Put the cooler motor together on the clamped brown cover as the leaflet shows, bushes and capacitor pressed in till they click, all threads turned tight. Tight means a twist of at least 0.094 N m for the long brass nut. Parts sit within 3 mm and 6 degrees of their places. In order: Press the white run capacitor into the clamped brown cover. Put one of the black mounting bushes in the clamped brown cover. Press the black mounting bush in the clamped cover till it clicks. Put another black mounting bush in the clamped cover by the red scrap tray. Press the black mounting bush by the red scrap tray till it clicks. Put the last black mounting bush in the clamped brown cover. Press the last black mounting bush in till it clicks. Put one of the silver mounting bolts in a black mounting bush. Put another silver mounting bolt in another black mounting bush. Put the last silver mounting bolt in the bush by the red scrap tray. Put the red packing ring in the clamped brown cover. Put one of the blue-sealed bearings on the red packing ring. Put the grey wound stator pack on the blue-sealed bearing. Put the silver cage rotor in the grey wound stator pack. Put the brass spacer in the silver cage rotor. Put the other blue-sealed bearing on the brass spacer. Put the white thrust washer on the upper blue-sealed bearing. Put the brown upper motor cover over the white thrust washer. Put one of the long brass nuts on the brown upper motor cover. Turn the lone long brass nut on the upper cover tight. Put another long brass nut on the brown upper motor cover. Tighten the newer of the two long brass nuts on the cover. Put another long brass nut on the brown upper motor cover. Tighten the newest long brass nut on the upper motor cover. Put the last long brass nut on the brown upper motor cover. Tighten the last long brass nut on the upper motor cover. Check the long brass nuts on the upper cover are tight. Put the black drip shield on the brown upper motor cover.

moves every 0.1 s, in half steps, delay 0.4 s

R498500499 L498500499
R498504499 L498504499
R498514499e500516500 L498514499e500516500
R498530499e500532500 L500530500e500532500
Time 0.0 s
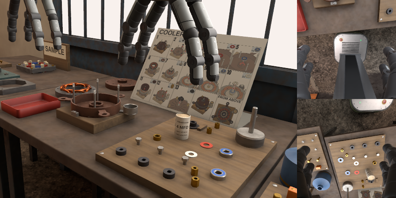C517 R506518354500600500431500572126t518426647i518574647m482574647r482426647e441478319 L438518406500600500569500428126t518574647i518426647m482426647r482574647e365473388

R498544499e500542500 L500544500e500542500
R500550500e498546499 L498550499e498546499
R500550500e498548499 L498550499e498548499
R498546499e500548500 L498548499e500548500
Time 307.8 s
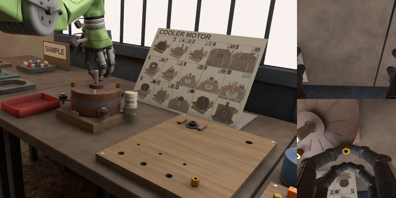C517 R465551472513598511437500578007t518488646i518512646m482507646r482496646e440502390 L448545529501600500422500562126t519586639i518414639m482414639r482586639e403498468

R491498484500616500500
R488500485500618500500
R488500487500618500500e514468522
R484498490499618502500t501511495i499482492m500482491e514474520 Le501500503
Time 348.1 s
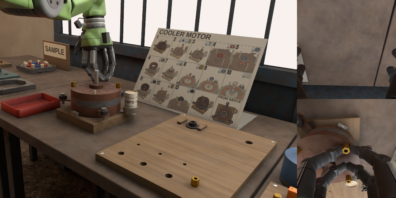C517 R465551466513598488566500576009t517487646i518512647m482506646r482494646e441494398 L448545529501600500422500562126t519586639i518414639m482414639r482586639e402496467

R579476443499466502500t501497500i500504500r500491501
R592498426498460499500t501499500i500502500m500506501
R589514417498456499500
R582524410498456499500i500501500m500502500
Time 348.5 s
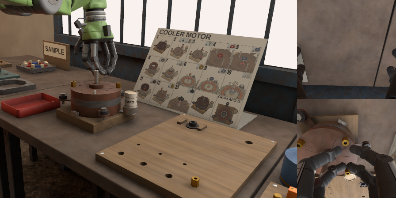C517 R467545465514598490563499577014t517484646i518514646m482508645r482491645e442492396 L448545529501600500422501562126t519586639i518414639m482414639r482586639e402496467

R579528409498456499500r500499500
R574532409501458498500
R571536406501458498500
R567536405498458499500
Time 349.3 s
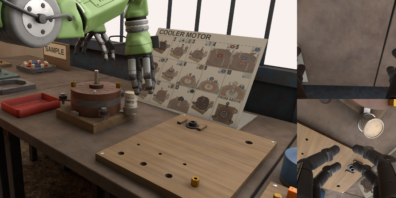C517 R503551429517599501504499600022t518481646i518519646m482519646r482481646e446508368 L448545529501600500422501562126t519586639i518414639m482414639r482586639e402496468

R548524392499456497500
R543518390499456497500
R535514387498456499500
R528510385498456499500
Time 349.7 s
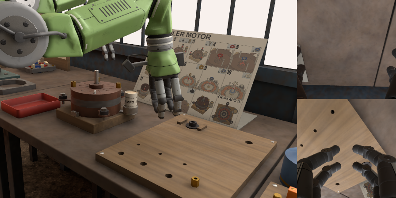C517 R515558411516599505476499597022t518481646i518519646m482519646r482481646e445512361 L448545529501600500422501562126t519586639i518414639m482414639r482586639e402496467

R521504391498458499500
R514502412498466499500
R509500438498476499500
R503500467498488499500
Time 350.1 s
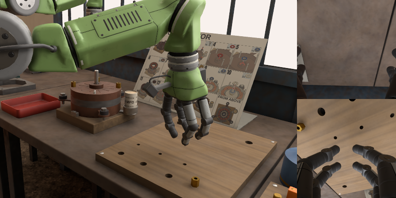C517 R525562384514598511442499581022t518481646i518519646m482519646r482481646e444515355 L448545528501600500422501562126t519586639i518414639m482414639r482586639e402496467

R500498489498496499500
hold
hold
hold
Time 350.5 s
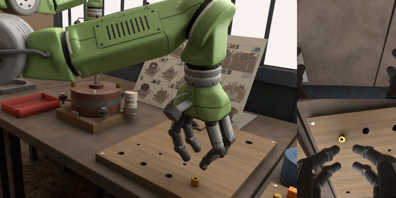C517 R528563368511598514426499567022t518481646i518519646m482519646r482481646e445516353 L448545528501600500422500562126t519586639i518414639m482414639r482586639e402496468

hold
R500500500
hold
hold
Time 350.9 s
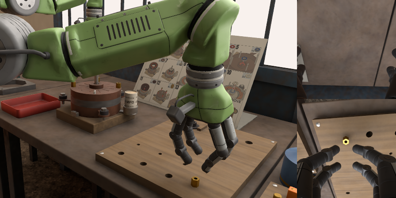C517 R528563367511598513425500566022t518481646i518519646m482519646r482481646e445516353 L448545529500600500422500562126t519586639i518414639m482414639r482586639e402496467

hold
R500518500
R502536501
R502540501
R501534498
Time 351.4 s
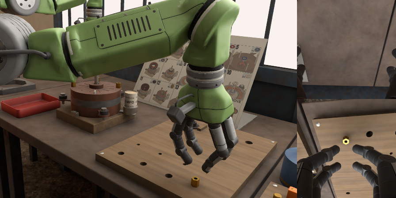C517 R528563367511598513425500566022t518481646i518519646m482519646r482481646e445516353 L448545528500600500422500562126t519586639i518414639m482414639r482586639e402496467

R498520499
hold
hold
hold
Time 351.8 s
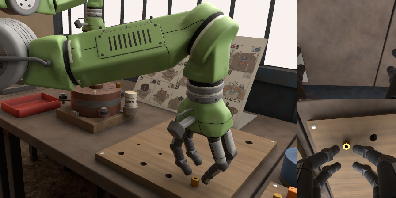C517 R529571367511599513425499566022t518481646i518519646m482519646r482481646e445518353 L448545528500600500422500562126t519586639i518414639m482414639r482586639e402496467

R499500497t500502500i500498500m500498500r500502500
R497502497t500504500i500496500m500495500r500504500
Rt500504500i500496500
R498500499t500504500i500496500m500495500r500504500
Rt500504500i500496500m500495500r500504500
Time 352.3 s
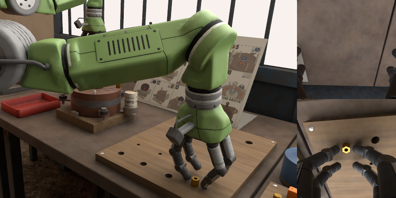C517 R528572368511598513425500566022t518481646i518519646m482519646r482481646e445518353 L448545528501600500422500562126t519586639i518414639m482414639r482586639e402496467

Rt500504500i500496500m500495500r500504500
Rt500499500i500498500m500495500r500504500
Rt500499500i500501500m500495500r500504500
Rm500495500r500504500
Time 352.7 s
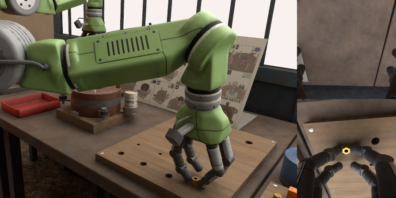C517 R528572367511598513425500566013t518485646i518515646m482514646r482485646e445518353 L448545528500600500422500562126t519586639i518414639m482414639r482586639e402496467

Rm500495500r500504500
Rm500497500r500504500
Rt500501500i500498500m500498499r500501500
Rt500508497i500489496m500489494r500510495
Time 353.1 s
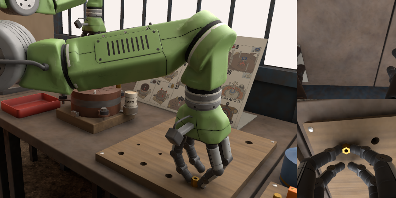C517 R528572367511598513425500566012t518486647i518514647m482508647r482490646e445518353 L448545528501600500422500562126t519586639i518414639m482414639r482586639e403496468

Rt500513495i500482492m500482490r500517491
R498498499i500483492r500517491
R498486499t500509497i500487495m500487494r500513494
R496474505501496498500t500507497i500490496m500489495r500510495
R486466529501482498500
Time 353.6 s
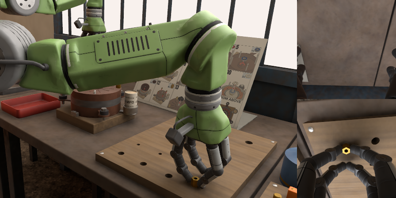C517 R528572367511598513425500566008t518488646i518512646m482504646r482493646e445518353 L448545528500600500422500562126t519586639i518414639m482414639r482586639e403496468

R474468557500466500500m500489495r500510496
R462478584500452500500i500489496m500488495r500511495
R451488604500440500500t500510496i500486494m500486493r500514493
R446490611500434500500t500511495i500484493m500483491r500516492
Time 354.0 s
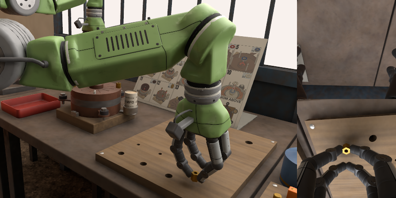C517 R527568370511598514421500562008t518488646i518512646m482504646r482493646e444517353 L448545528500600500422500562126t519586639i518414639m482414639r482586639e402496467

R443488609499434502500t500513494i500481492m500481490r500519491
R438480605501434503500t500514493i500479490m500479488r500521489
R436472598502434501500t500516492i500477488m500477486r500523487
R428462589502436501500
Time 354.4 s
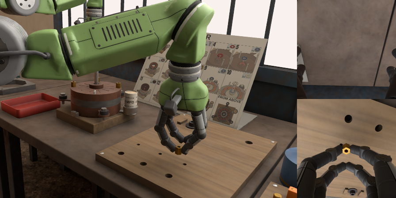C517 R519564388506598516405501530008t518488646i518512646m482504646r482493646e442516355 L448545528500600500422500562126t519586639i518414639m482414639r482586639e403496467

R421458580501438503500m500477487
R411458573501436503500i500477489
R405460566499436502500
R401460559501436503500
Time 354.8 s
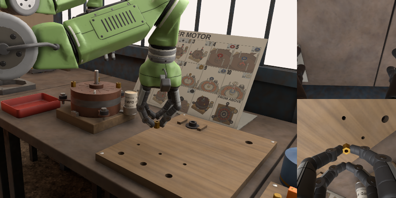C517 R503559412497599516403501477007t518489646i518512646m482504646r482493646e443514359 L448545529500600500422500562126t519586639i518414639m482414639r482586639e403496467

R399462553501436503500
R398464549501438503500
R404466543499442502500e492464518
R425472533499454502500 Le502500501
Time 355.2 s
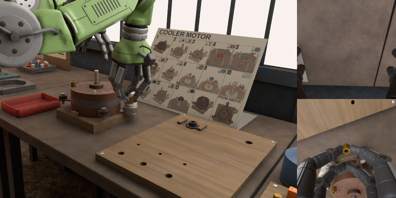C517 R483550427490599513424501435007t518489646i518512646m482504646r482493646e442510363 L448545529500600500422500562126t519586639i518414639m482414639r482586639e402496467

R448480522501468503500
R473492512501482503500t500513494i500481491m500481489r500519490
R490496503t500511495i500483493m500483491r500517492
Rt500506497i500490496m500490495r500510495
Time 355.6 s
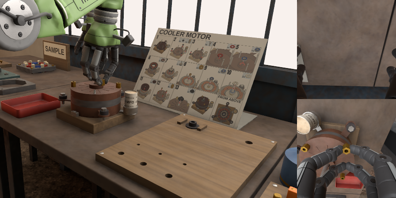C517 R464543437486599507457500410007t518489646i518512646m482504646r482493646e440504366 L448545529500600500422500562126t519586639i518414639m482414639r482586639e403495467

hold
Rr500510495
R499498497i500490496
R499502496500480500500
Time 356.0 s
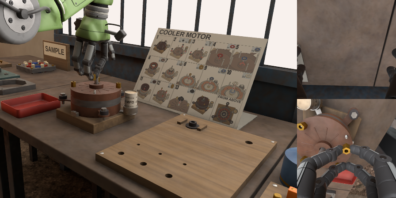C517 R460542438484599506464500407007t518488646i518512646m482504646r482493646e439503368 L448545529501600500422500562126t519586639i518414639m482414639r482586639e403496468

R501508490500442500500
R503512486502416501500t500508497i500489496m500488495r500512495
R503514484502410501500t500510496i500486494m500486493r500514493
R503516486500420500500t500512495i500484493m500484491r500517492
R502520488500440500500t500513495i500482492m500481490r500519491e501490504 Le502502501
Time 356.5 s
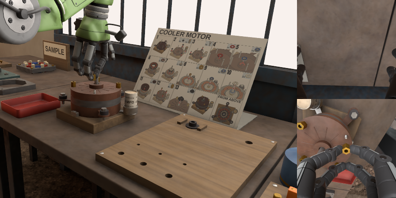C517 R460542438484599504475500403008t518488646i518512646m482504646r482493646e440503369 L448545529501600500422500562126t519586639i518414639m482414639r482586639e402496467

R503518492501464498500t500514494i500479490m500479488r500521489e500496500
R501510496501484498500t500516492i500477488m500477486r500523487
Rt500513494i500480491m500481489r500520490
Rt500508497i500488495m500488494r500513494
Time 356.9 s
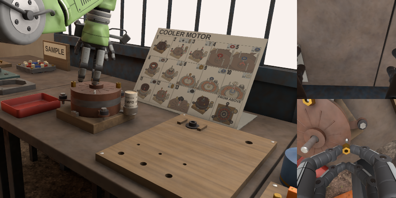C517 R461546435484598494535500406008t518488646i518512646m482504646r482493646e440503370 L448545529501600500422500562126t519586639i518414639m482414639r482586639e402496467

Rt500506497i500490496m500490495r500510495
R499500497
R499504496
R499506496501502503500
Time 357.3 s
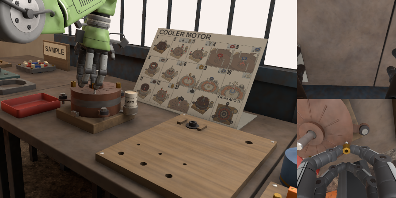C517 R461548434485599492546500411007t518489646i518512646m482503646r482493646e440503370 L448545529501600500422500562126t519586639i518414639m482414639r482586639e403497468

R499508497
R499508497500500500500
R499508497
hold
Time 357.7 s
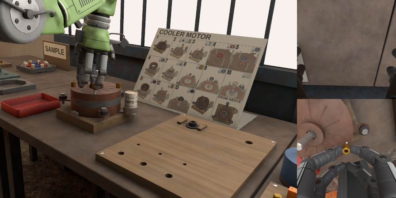C517 R461549434485599493546500411008t518488646i518512646m482504646r482493646e440504370 L448545529501600500422500562126t519586639i518414639m482414639r482586639e403497468

R499502497
hold
R499500497
Rt500509497i500488495m500487494r500513494
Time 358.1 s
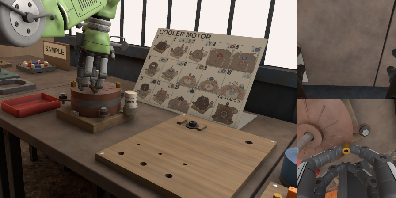C517 R462551434484598493545501411008t518488646i518512646m482504646r482493646e440505370 L448545529501600500422500562126t519586639i518414639m482414639r482586639e403497468

R497500501500526500500t500511496i500485494m500485492r500516493
R495498507500572500500t500509497i500488495m500488494r500513494
R497498509500604500500t500510496i500486494m500486493r500514493
R500500513500616500500t500511495i500484493m500484492r500516492
R502500511500618500500t500512494i500483492m500482490r500518491
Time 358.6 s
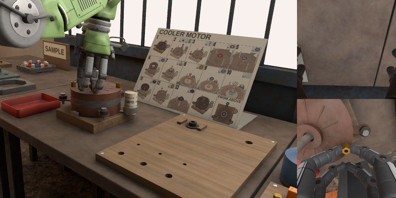C517 R461551435484598494539500408008t518488646i518512646m482504646r482493646e440505370 L448545529501600500422500562126t519586639i518414639m482414639r482586639e403497468

R505498510500616500500t501513494i500481491m500481489r500519490
R508498507500616500500
R511500506500618500500i500482492m500481490
R512500502500616500500m500482490
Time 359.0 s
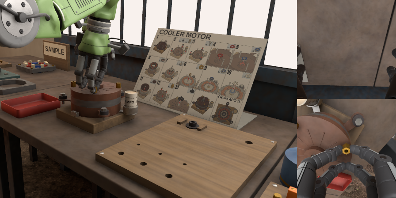C517 R461551438484598507458500409008t518488646i518512646m482504646r482493646e439505365 L448545529501600500422500562126t519586639i518414639m482414639r482586639e403497468

R513498500500616500500
R512500496500616500500
R513500494500616500500
R512500491500616500500
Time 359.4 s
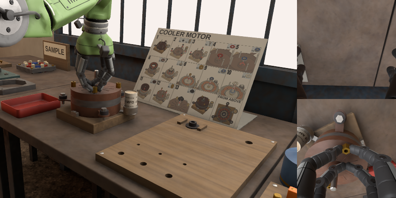C517 R464551440493599516407500463007t519488646i518511646m482504646r482493646e437504362 L448545529501600500422501562126t519586639i518414639m482414639r482586639e403497468

R509500486500616500500
R507500486498616499500e502490511
R505500485498618499500e503498520
R502500484500616500500e505498523
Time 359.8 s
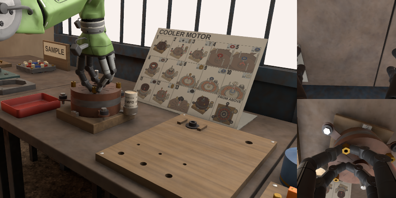C517 R467551440507599515412499547007t519488646i518511646m482504646r482493646e435502359 L448545529500600500422500562126t519586639i518414639m482414639r482586639e403497468

R498498482500616500500e507496524
R495500483500616500500e508494526
R493500485500616500500e510492527
R488498485500616500500
